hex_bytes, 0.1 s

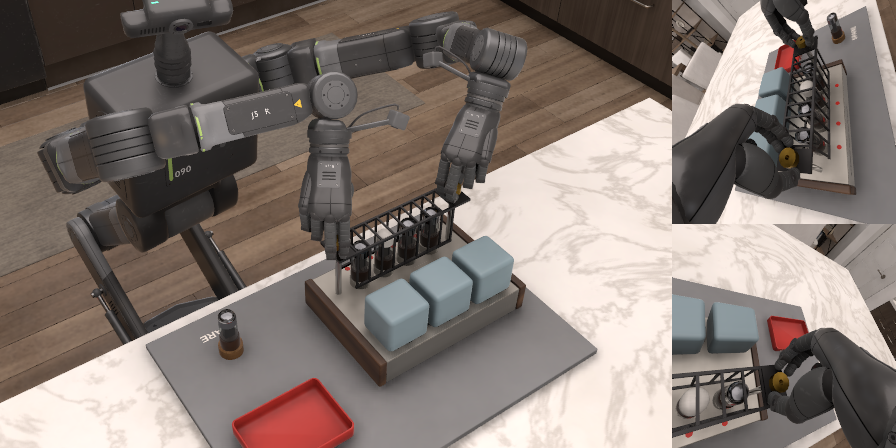R -2 891 939, 0 100 1, -4 1 -100, 28, tips 15 25 124, 24 69 125, 6 68 125, -10 40 66, -21 39 59. L 190 889 1068, -1 100 0, 44 0 90, 27, tips 15 -26 124, 23 -67 125, 6 -68 125, -10 -40 65, -21 -39 59. Base. Camera 1076, 0 67 74, 100 1 0

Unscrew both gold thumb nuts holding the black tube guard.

7F77F880681A8078D6C838008008007FF7F38008007EE80180080080080080080080B8077F880B8038F1CE48008008008018137FA800815801800800800800800800800800800
